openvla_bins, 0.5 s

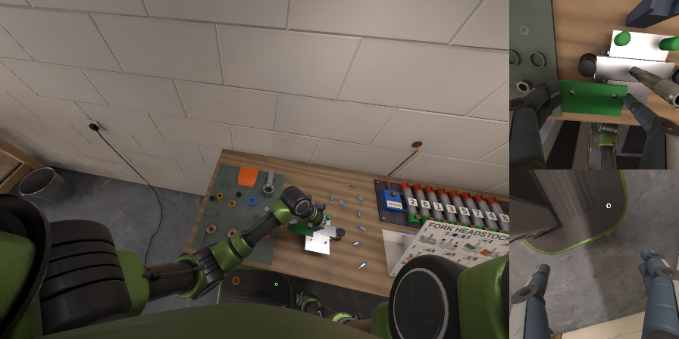R 206 710 957, 3 47 88, 37 -83 42, 126, tips 0 -75 146, 12 74 147, -12 74 147. L 196 232 783, -1 54 84, 98 18 -11, 86, tips 0 50 145, 12 -53 147, -12 -52 146. Base. Camera 1726, 0 -54 -84

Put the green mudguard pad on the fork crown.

128 128 128 128 128 128 255 128 128 128 128 128 128 128 128 128 166 159 126 128 128 128 143 128 128 128 128 128 128 128 128 128 128 128 128
